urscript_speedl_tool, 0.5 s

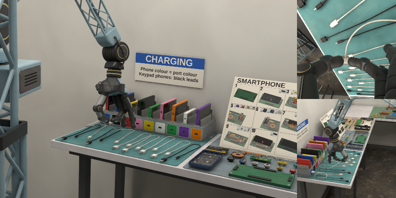R -130 420 1584, -3 97 -23, 74 18 65, 8, tips 0 -18 159, 30 95 176, 0 13 160, -30 94 176. Camera 495, 1 20 98, 100 -5 0

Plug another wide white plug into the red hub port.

speedl(in_tool([0.041, 0.062, -0.010, -0.33, 0.09, -1.33]), a=5)
rq_move(255)
set_thumb([0.000, 0.000, 0.000])
set_index([0.000, 0.000, 0.000])
set_middle([0.000, 0.000, 0.000])
set_ring([0.000, 0.000, 0.000])
